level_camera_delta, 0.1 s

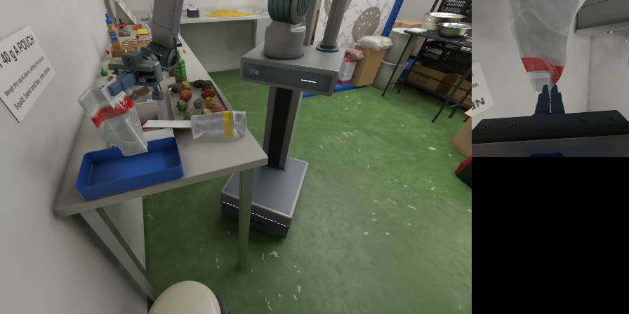R -264 194 439, -23 2 -97, 97 0 -23, 2. Base. Camera 1236, 0 66 75, 100 0 0

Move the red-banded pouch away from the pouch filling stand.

R518513509500490500502 B500500500
